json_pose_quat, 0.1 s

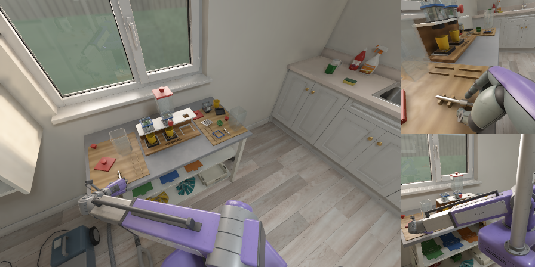R 667 235 26, 69 -8 -71, -11 -99 0, 9, tips 15 27 122, 15 66 123, 6 36 87, -9 31 79, -19 32 70. Base. Camera 22 125 874, 58 -41 -71, -58 -82 0
{"arm": {"position": [0.667, 0.235, 0.026], "rotation": [0.022, 0.924, -0.052, 0.377], "gripper": 0.009, "thumb": [0.015, 0.027, 0.122], "index": [0.015, 0.066, 0.123], "middle": [0.006, 0.036, 0.087], "ring": [-0.009, 0.031, 0.079], "little": [-0.019, 0.032, 0.070]}, "base": [0.000, 0.000, 0.000]}

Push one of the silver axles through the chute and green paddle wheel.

{"arm": {"gripper": 0.003, "thumb": [0.015, 0.032, 0.122], "index": [0.015, 0.063, 0.122], "middle": [0.006, 0.037, 0.087], "ring": [-0.009, 0.031, 0.078], "little": [-0.018, 0.032, 0.071]}}
